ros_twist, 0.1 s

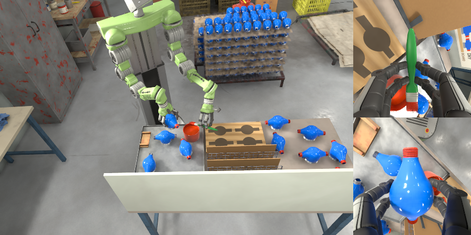R 478 -80 201, 7 14 -99, -18 98 12, 69, tips 19 -44 146, 18 42 146, -18 41 146, -18 -43 147. L 632 97 181, 41 -42 -81, 31 -77 56, 12, tips 18 12 146, 18 -16 146, -18 -11 145, -18 11 145. Base. Camera 1538 -411 1396, -65 23 -73, 45 88 -12

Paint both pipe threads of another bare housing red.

right_twist: {linear: {x: 0.125, y: -0.104, z: -0.021}, angular: {x: -0.10, y: 0.10, z: -0.70}}
right_gripper: {position: 0.055}
right_thumb: {thumb_x: 0.000, thumb_y: 0.000, thumb_z: 0.000}
right_index: {index_x: 0.000, index_y: 0.000, index_z: 0.000}
right_middle: {middle_x: 0.000, middle_y: 0.000, middle_z: 0.000}
right_ring: {ring_x: 0.000, ring_y: 0.000, ring_z: 0.000}
left_twist: {linear: {x: 0.000, y: 0.000, z: 0.000}, angular: {x: 0.00, y: 0.00, z: 0.00}}
left_gripper: {position: 0.000}
left_thumb: {thumb_x: 0.000, thumb_y: 0.000, thumb_z: 0.000}
left_index: {index_x: 0.000, index_y: 0.000, index_z: 0.000}
left_middle: {middle_x: 0.000, middle_y: 0.000, middle_z: 0.000}
left_ring: {ring_x: 0.000, ring_y: 0.000, ring_z: 0.000}
cmd_vel: {linear: {x: 0.000, y: 0.000}, angular: {z: 0.00}}
